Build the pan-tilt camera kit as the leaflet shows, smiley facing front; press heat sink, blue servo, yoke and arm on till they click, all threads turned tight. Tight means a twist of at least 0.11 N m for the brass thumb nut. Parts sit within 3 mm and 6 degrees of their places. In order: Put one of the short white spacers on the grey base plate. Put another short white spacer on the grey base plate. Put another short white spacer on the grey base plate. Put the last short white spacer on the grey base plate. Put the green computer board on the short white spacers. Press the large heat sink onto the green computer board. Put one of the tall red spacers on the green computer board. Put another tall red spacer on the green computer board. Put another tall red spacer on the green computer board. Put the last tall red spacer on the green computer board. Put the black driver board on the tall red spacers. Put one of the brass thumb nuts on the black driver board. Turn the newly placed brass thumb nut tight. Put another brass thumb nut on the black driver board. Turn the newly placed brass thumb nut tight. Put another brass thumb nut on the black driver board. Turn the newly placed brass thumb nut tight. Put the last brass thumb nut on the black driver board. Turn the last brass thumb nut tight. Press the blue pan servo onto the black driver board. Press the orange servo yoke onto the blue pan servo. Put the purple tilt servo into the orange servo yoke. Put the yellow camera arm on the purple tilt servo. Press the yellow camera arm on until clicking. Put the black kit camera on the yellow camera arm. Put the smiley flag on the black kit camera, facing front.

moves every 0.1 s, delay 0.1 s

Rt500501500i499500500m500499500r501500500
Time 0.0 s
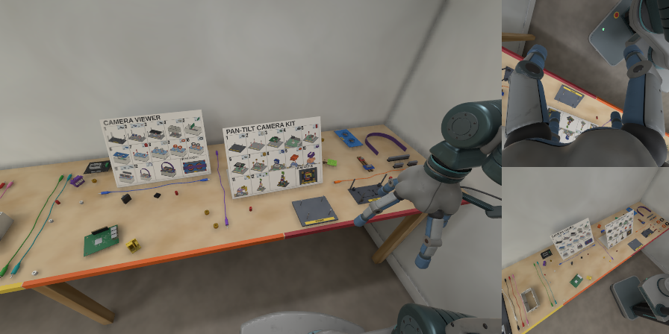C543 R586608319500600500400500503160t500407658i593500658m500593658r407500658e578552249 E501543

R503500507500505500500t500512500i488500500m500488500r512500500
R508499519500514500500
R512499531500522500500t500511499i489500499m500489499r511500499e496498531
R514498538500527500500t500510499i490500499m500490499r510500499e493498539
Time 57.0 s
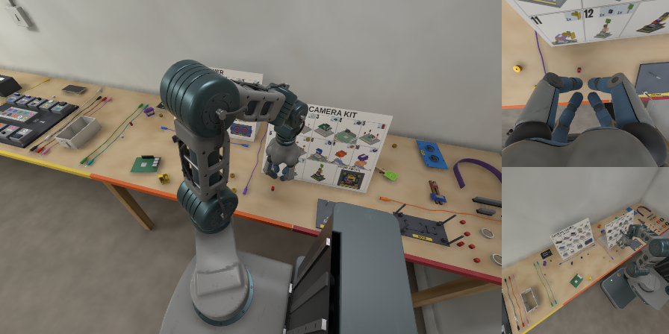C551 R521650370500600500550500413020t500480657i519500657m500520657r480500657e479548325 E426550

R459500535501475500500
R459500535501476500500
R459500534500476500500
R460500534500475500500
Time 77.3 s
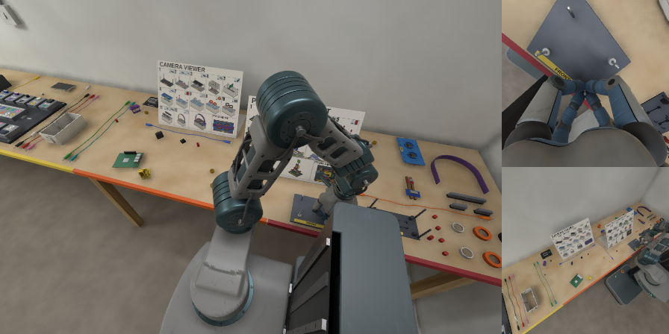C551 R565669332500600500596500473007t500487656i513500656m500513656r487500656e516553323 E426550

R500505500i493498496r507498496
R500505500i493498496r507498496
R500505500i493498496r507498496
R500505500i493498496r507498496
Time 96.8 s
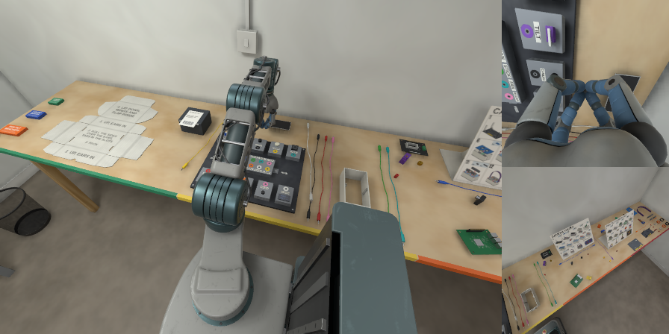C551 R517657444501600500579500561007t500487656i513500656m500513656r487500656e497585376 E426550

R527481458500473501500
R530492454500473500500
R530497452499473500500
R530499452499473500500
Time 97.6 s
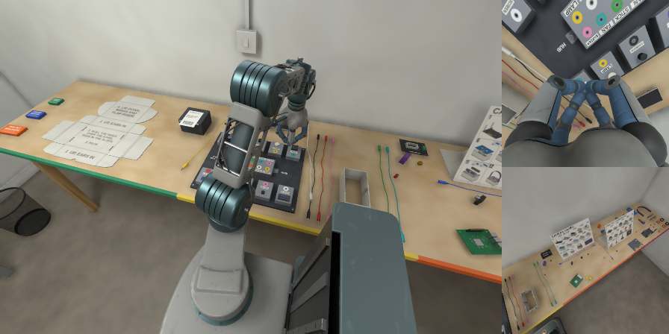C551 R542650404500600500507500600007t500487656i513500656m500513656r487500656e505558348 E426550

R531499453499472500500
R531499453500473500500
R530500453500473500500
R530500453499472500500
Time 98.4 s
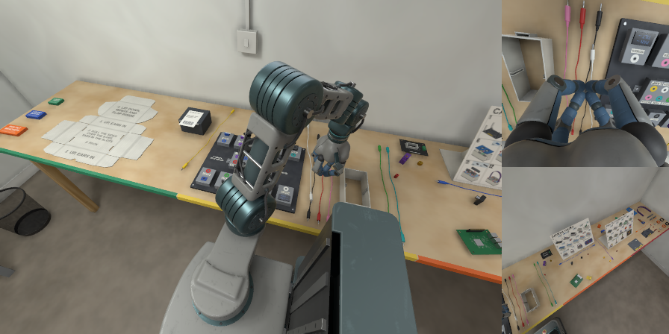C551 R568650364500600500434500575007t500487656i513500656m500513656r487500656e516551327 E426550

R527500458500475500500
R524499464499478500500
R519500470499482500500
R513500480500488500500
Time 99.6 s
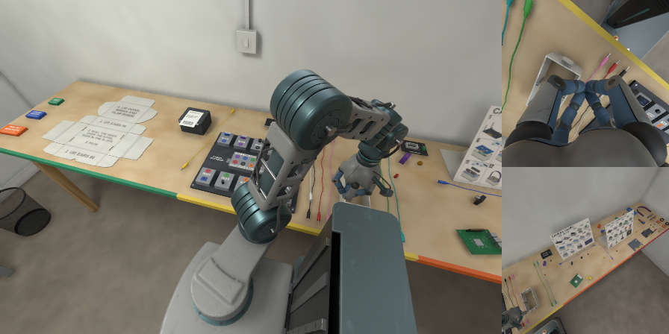C551 R579650346500600499411501546007t500487656i513500656m500513656r487500656e522550319 E426550

B490500500
B486500500
B482500500
B479500500
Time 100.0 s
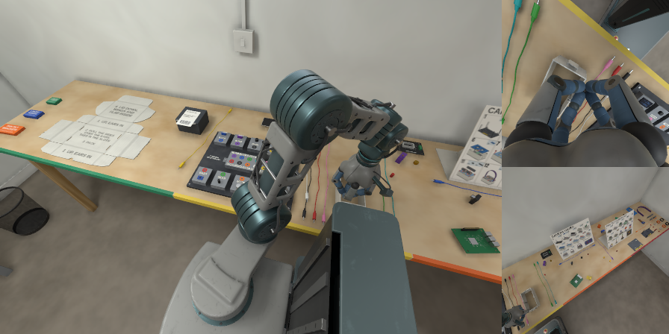C551 R579650346500600499411501546007t500487656i513500656m500513656r487500656e522550319 E426550

B475500500
B471500500
B467500500
B464500500
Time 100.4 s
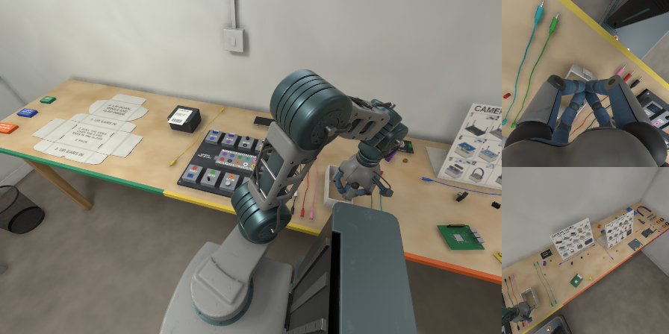C551 R579650346500600499411501546007t500487656i513500656m500513656r487500656e520550320 E426550

B461500500
B457500500
B453500500
B450500500
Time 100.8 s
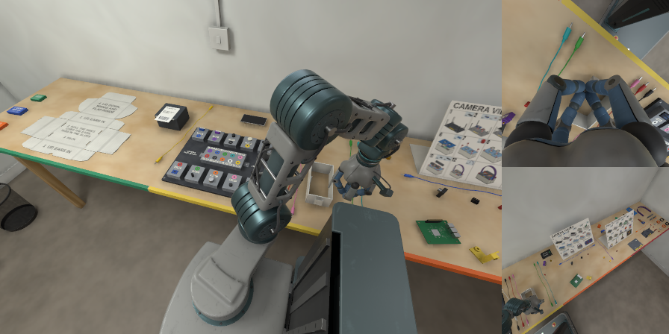C551 R579650346500600499411501546007t500487656i513500656m500513656r487500656e520550320 E426550

B448500499
B446500499
B443500500
B440500500
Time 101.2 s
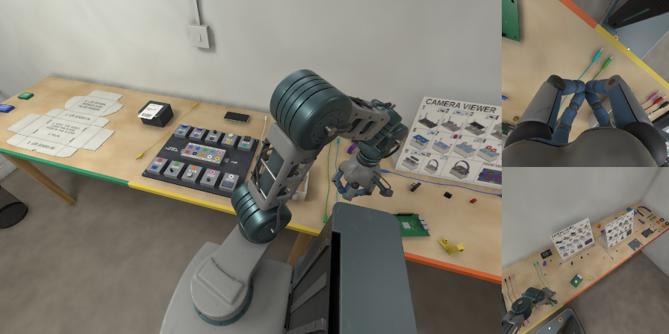C551 R579650346500600499411501546007t500487656i513500656m500513656r487500656e519550320 E426550

B437500500
B435500500
B433500500
B432500500
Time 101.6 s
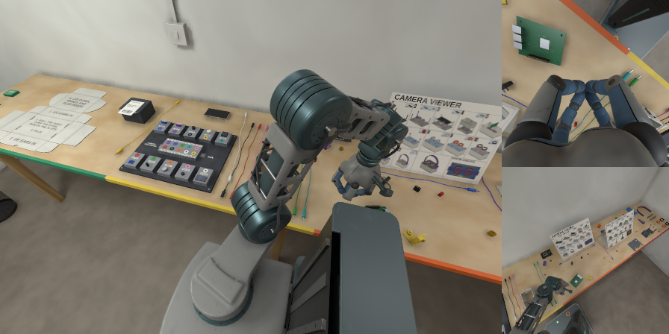C551 R579650346500600499411501546007t500487656i513500656m500513656r487500656e518550320 E426550

B431500500
B429500500
B427500500
B427500500
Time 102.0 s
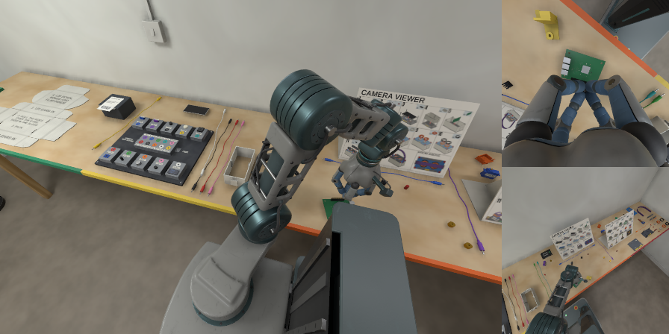C551 R579650346500600499411501546007t500487656i513500656m500513656r487500656e522550319 E426550

B426500500
B426500500
B425500500
B425500500
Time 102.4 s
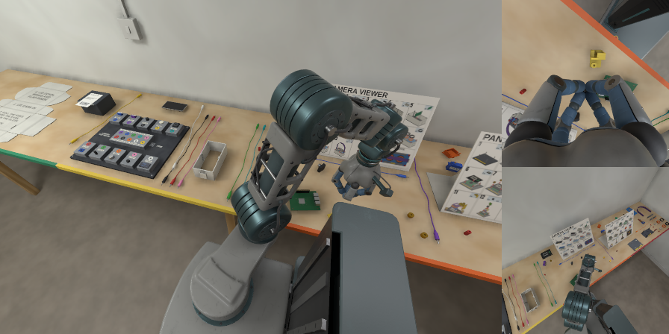C551 R579650346500600499411501546007t500487656i513500656m500513656r487500656e522550319 E426550

B425500500
B426500500
B427500500
B427500500
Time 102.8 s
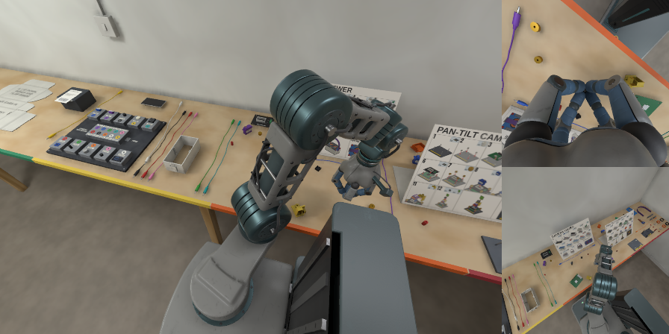C551 R579650346500600499411500546007t500487656i513500656m500513656r487500656e522550319 E426550

B428500500
B429500500
B431500500
B432500500
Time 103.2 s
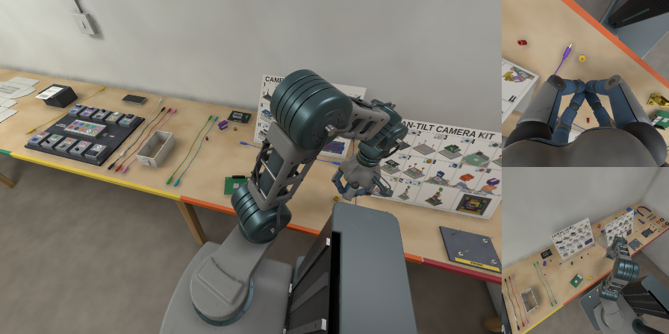C551 R579650346500600499411500546007t500487656i513500656m500513656r487500656e518550320 E426550

B434500500
B436500499
B438500499
B440500500
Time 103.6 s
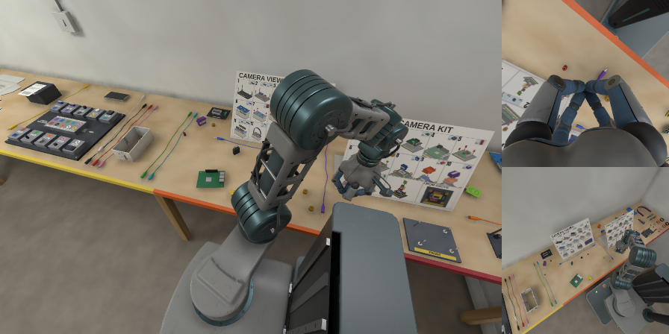C551 R579650346500600499411500546007t500487656i513500656m500513656r487500656e522550319 E426550

B443500500
B446500500
B449500500
B452500500
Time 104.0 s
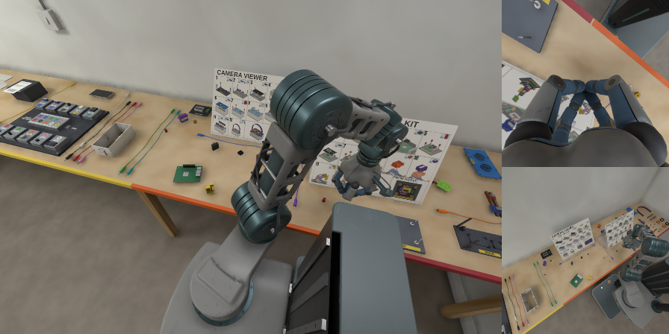C551 R579650346500600499411500546007t500487656i513500656m500513656r487500656e522550319 E426550

B455500500
B458500500
B461500500
B464500500
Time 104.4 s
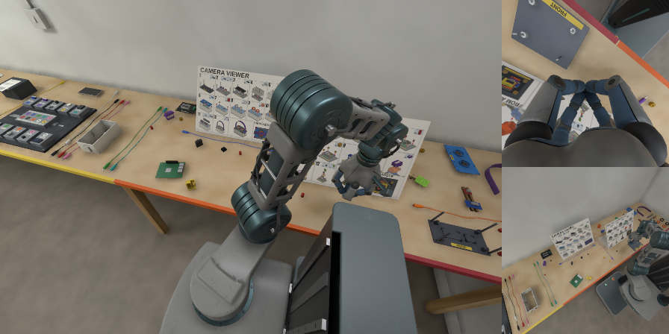C551 R579650346500600499411500546007t500487656i513500656m500513656r487500656e520550320 E426550

B468500500
B472500500
R499499500 B476500500
B480500500
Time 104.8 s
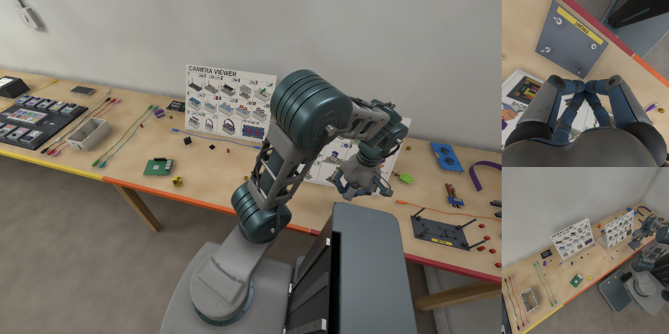C551 R579650346500600499411500546007t500487656i513500656m500513656r487500656e522550319 E426550

B483500500
B487500500
B491500500
B496500500
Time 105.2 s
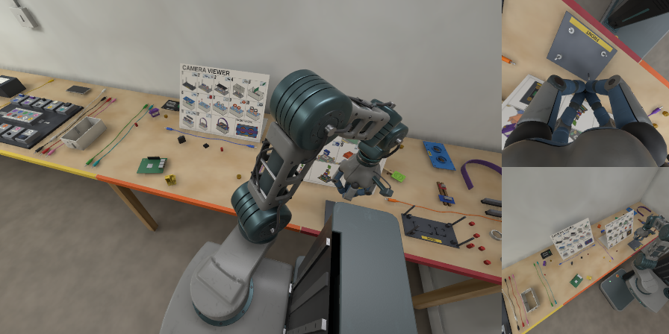C551 R579650346500600499411500546007t500487656i513500656m500513656r487500656e521550320 E426550

hold
hold
hold
hold
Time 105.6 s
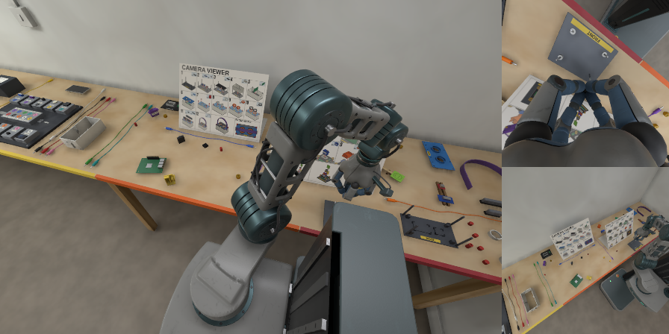C551 R579650346500600499411500546007t500487656i513500656m500513656r487500656e522550319 E426550

R496510501
R492520502
R490523502
R491519502501500500500
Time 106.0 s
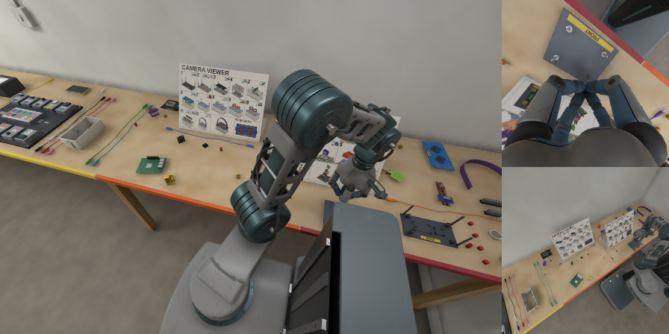C551 R577656347500600499411500546007t500487656i513500656m500513656r487500656e523551321 E426550

R495511501
hold
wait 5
R500501500
R500503500
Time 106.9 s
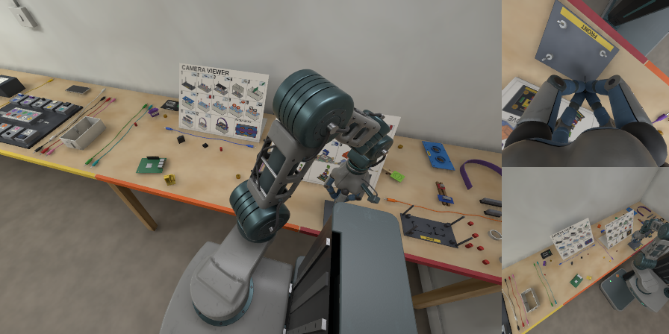C551 R575659347500600500411500546007t500487656i513500656m500513656r487500656e523551321 E426550

R500505500
R500505500
R500505500499500500500
R500505500
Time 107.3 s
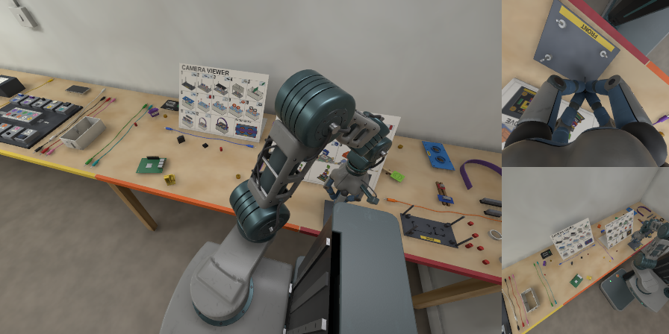C551 R576661347500600500411500546007t500487656i513500656m500513656r487500656e525552322 E426550

R500505500
R500505500
R500505500
R500505500
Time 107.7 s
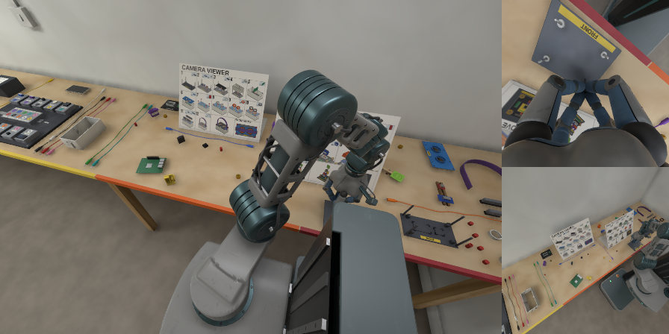C551 R576663347500600499411500546007t500487656i513500656m500513656r487500656e526552323 E426550

R500504500
R499504499
R499505500
R500505500
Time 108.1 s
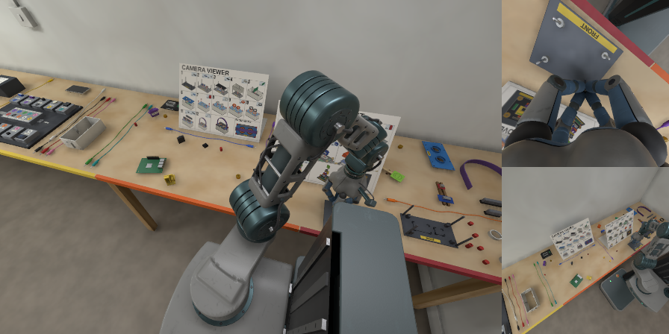C551 R575665347500600499411500546007t500487656i513500656m500513656r487500656e527553323 E426550

R500505500
R500505499
R500505500
R500505500
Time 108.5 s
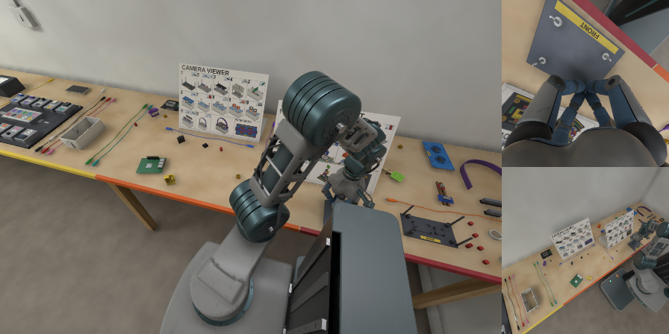C551 R575667347500600499411500546007t500487656i513500656m500513656r487500656e528553324 E426550

R500505500
R500505500
R500505500
R500505500
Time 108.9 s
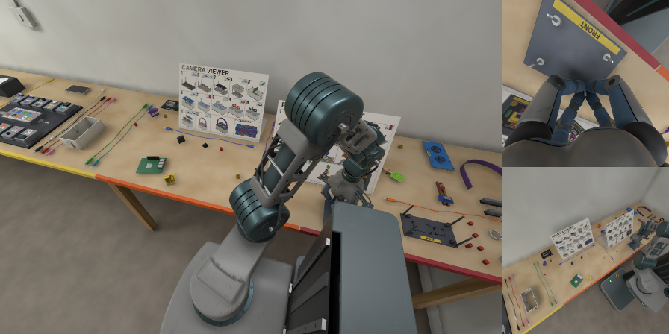C551 R576670347500600499411500546007t500487656i513500656m500513656r487500656e530554325 E426550

R500505500
R500505499
R500505499
R500505500
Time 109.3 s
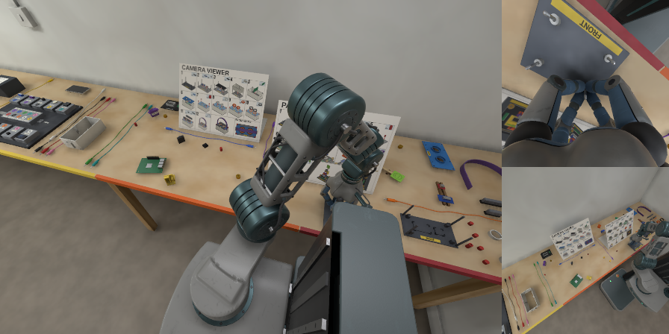C551 R576672347500600499411500546007t500487656i513500656m500513656r487500656e531555325 E426550

R500505500
R500505500
R499504499
R500500500
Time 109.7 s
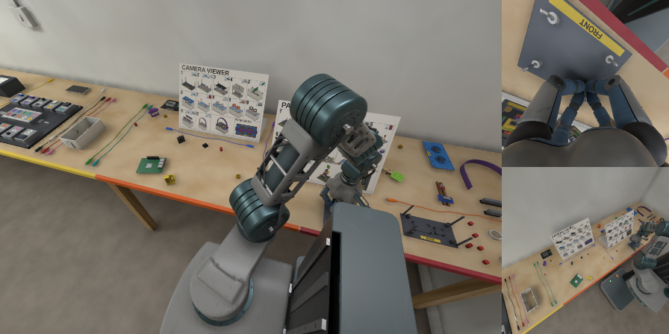C550 R576673347500600499411500546007t500487656i513500656m500513656r487500656e532555326 E426550

hold
R500500500
hold
hold
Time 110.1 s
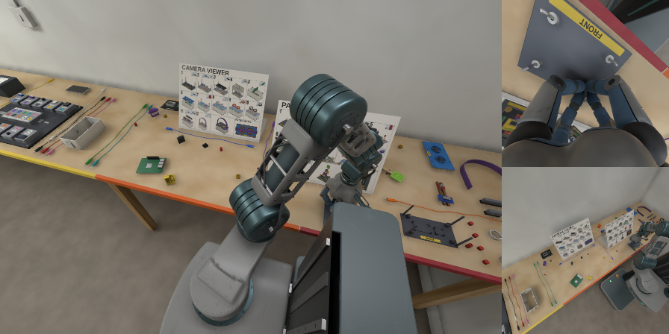C551 R576673347500600499411500546007t500487656i513500656m500513656r487500656e532555326 E426550

hold
Rt500501499i497500498m500497498r503500498
Rt500501500i501500500m500500499r501500500
Rt500498500i502500500m500502500r498500500
Rt500497500i503500500m500503500r496500500
Rr497500500
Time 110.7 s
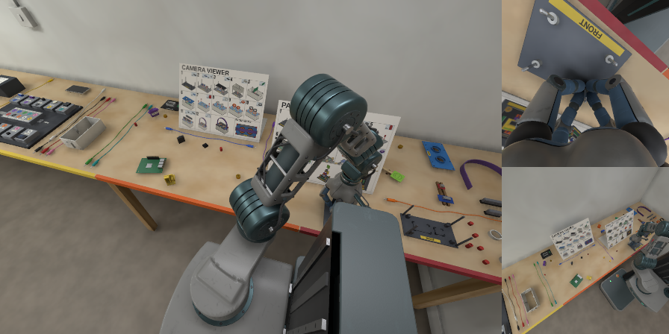C551 R576673347500600499411500546010t500485656i515500656m500515656r486500656e532555326 E426550

hold
R499497500
R499492500
R500485500t500499501i502500501m500502501r498500501
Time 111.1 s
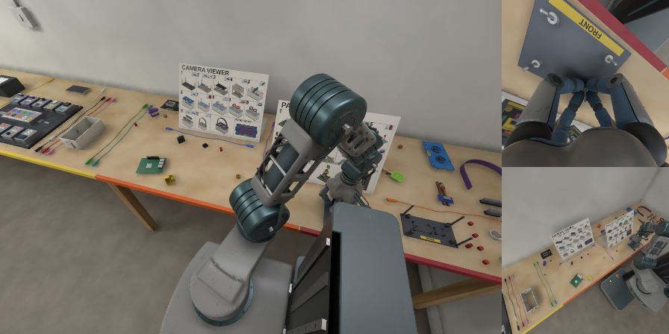C551 R575672347500600499411500546014t500483656i517500656m500516656r484500656e530555325 E426550

R500480500t500498501m500503501r497500501
R500477500t500498501i503500501
R500477500t500498501m500502501r498500501
R501483500
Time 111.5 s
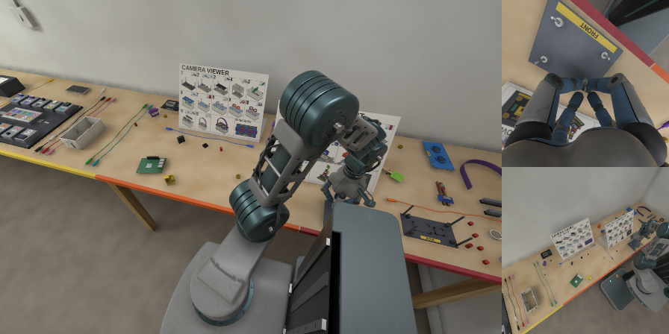C551 R575663347500600499411501546019t500481657i519500657m500519657r481500657e525552323 E426550

R500492500t500499500
R500498500500500501500m500501500r499500500
R500500500
hold
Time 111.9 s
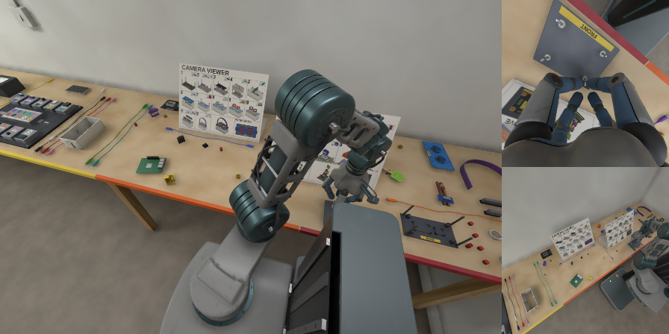C551 R576661347500600499411500546020t500480657i520500657m500520657r480500657e524552322 E426550

R499498500t500494500i506500500m500506500r494500500
R494489502t500482500i518500500m500518500r482500500
R486479504500501500500t500476500i524500500m500524500r476500500
R471476508500502500500t500482500m500519500r481500500
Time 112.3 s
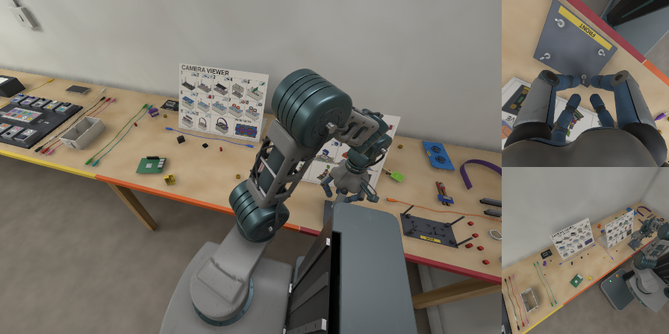C551 R574658348500600500411500546041t500469658i530500657m500530658r470500658e523551322 E426550

R458479512500502500500
R449487515500502500500
R446494516500503500500
R444498516500503501500
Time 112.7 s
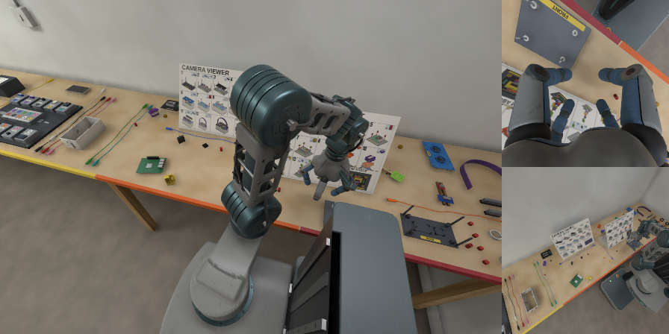C551 R553650354500600500413500550070t500456657i544500657m500544657r456500658e502548319 E426550

R444499516499503501500
R444500516
R444500517500502500500
R444500517501502500500
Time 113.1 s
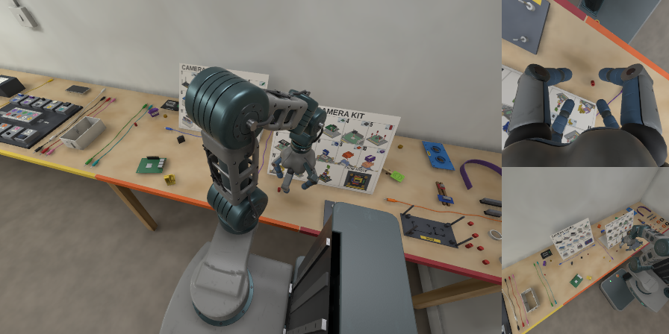C551 R530650361501600499415501553070t500456657i545500657m500544657r456500658e487548316 E426550

R444500516500503501500
R444500516500503501500
R445500517500502501500
R444500517500502501500
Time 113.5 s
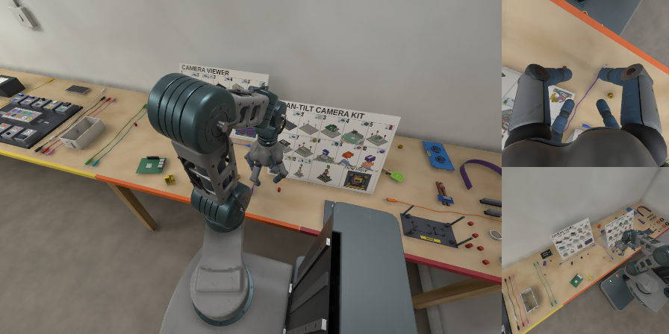C551 R509650367500600500417501556070t500456657i545500657m500544657r456500658e479548314 E426550

R444500516500502501500
R444500516500502500500
R445500517500503500500
R445500517
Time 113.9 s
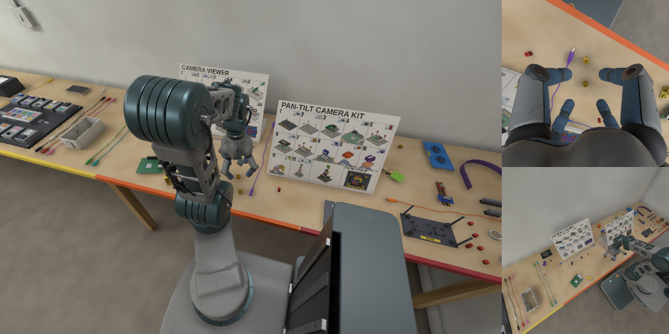C551 R483650375501600499420501559070t500456657i545500657m500544657r456500658e469548315 E426550

R445500517501502501500
R444500516501503501500
R444500516
R444500516500502500500
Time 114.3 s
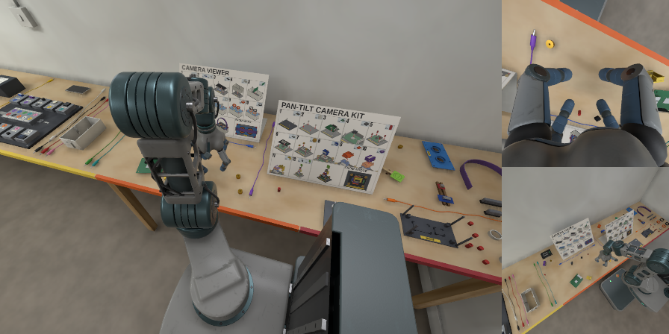C551 R462650381500600500422500562070t500456657i545500657m500544657r456500658e464548319 E426550

R445500517501503500500
R445500517501503500500
R444500516500502501500
R444500516500502501500
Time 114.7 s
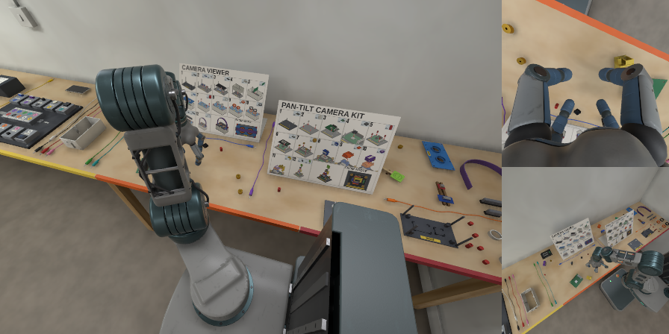C551 R436650389501600499424501565070t500456657i545500657m500544657r456500658e452550329 E426550

R445500517501503501500
R445502516
R447505516501502500500
R456514513501502500500
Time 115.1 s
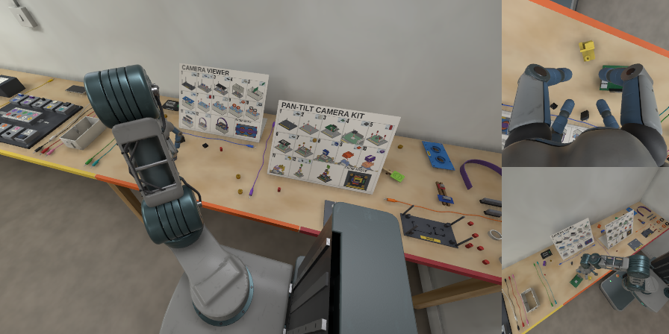C551 R413651396501600500427501568070t500456657i545500657m500544657r456500658e440556337 E426550

R467522510501502501500
R483526505500502501500
R495524502
R500514500
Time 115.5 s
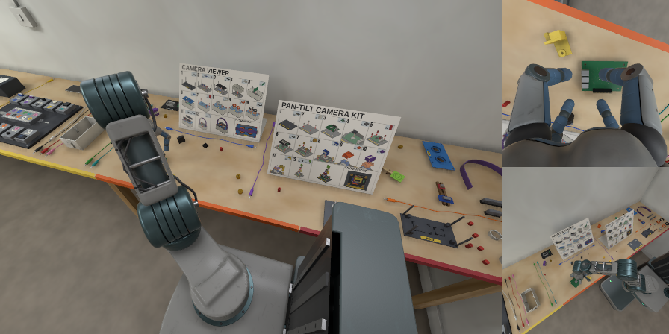C551 R404661399501600499429501570070t500456657i545500657m500544657r456500658e434562343 E426550

R501504500501500501500
R501500500
hold
hold
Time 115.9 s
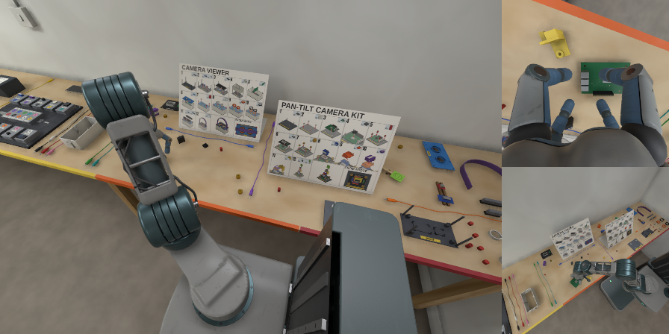C551 R404662399500600500429500570070t500456657i545500657m500544657r456500658e434562343 E426550

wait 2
R500508501t500512500i488500500m500488500r512500500
R501516502
R501520503t500507500i492500500m500493500r507500500
R501520502t500509497i486500496m500486496r515500496
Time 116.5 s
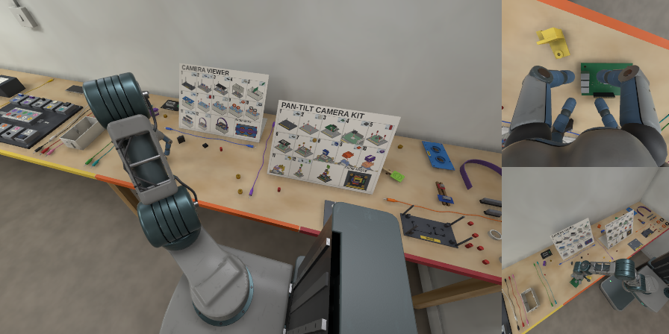C551 R404666399500600500429500570050t500466658i535500657m500535658r465500658e433564346 E426550

R500516501t500502500i497500500m500497500r503500500
R500512500t500509497i488500495m500487495r513500495
R500506499t500497501i503500501m500503501r497500501
Rt500497501i504500501r496500501
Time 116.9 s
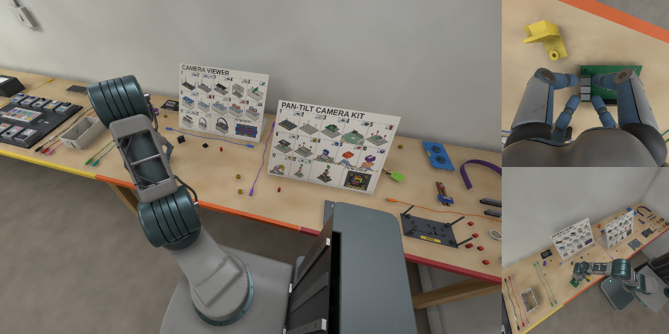C551 R404673400500600500429500570035t500472656i526500655m500526655r474500655e432566348 E426550

Ri506500503m500506503r493500503
hold
hold
hold
